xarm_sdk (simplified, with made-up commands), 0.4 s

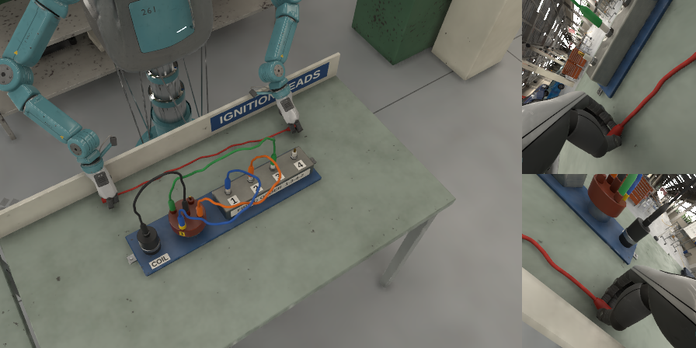R 429 -395 16, -18 -4 -98, 98 -6 -18, 11, tips 16 33 123, 20 59 124, 4 59 124. L 506 257 15, 4 24 -97, -100 10 -1, 11, tips 15 -31 124, 20 -57 124, 3 -57 124. Base. Camera 1339 -439 1390, -45 30 -84, 54 84 2
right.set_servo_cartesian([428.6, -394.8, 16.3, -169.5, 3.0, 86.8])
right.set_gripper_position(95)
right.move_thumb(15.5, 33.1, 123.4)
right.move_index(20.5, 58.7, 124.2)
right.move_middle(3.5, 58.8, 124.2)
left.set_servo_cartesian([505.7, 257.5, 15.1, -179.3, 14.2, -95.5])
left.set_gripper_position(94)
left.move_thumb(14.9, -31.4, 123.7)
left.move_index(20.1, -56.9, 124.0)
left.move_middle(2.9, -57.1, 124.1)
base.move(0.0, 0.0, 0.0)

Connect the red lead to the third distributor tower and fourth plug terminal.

right.set_servo_cartesian([474.4, -396.2, 15.4, -175.3, 4.3, 87.0])
right.set_gripper_position(0)
right.move_thumb(17.4, 55.2, 115.4)
right.move_index(19.9, 44.7, 119.2)
right.move_middle(4.1, 51.9, 122.2)
left.set_servo_cartesian([504.9, 257.8, 11.9, -179.7, 14.1, -95.5])
left.set_gripper_position(0)
left.move_thumb(18.8, -64.2, 109.0)
left.move_index(20.2, -39.2, 116.6)
left.move_middle(4.4, -44.9, 118.4)
base.move(0.1, 0.0, 0.0)
